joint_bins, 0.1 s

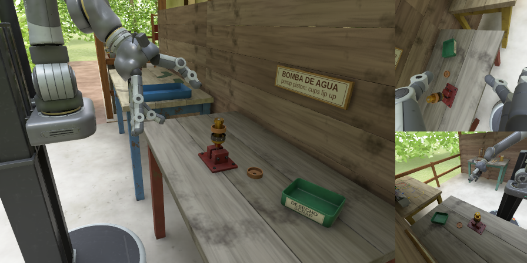R joints 84 -11 18 133 47 36 52, 363 -391 1160, 59 -37 -72, -81 -29 -51, 111, tips 0 -72 176, 30 123 159, 0 62 178, -30 123 159. Torso joints 762. Camera 184 -966 1334, 36 85 -40, 92 -38 1

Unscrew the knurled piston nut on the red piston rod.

131 129 140 125 113 128 164 156 128 131 127 128 128 128 128 125 128 128 128 128 128
